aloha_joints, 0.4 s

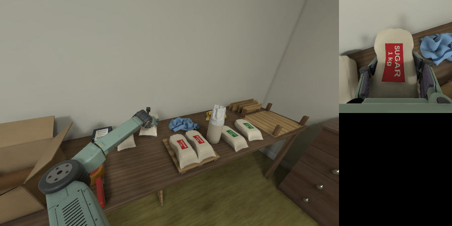R joints -33 88 86 88 123 52 -41, 961 -177 116, 72 -30 -62, -39 -92 0, 74. Torso joints 598. Base. Camera 241 -34 594, 81 -32 -48, -37 -93 0
[-0.583, 1.541, 1.502, 1.534, 2.152, 0.899, -0.723, 0.62, 0.598, 0.000, 0.000, 0.000]

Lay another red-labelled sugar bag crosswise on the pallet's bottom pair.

[-0.626, 1.560, 1.448, 1.605, 1.865, 0.839, -0.361, 0.58, 0.598, 0.000, 0.000, 0.000]
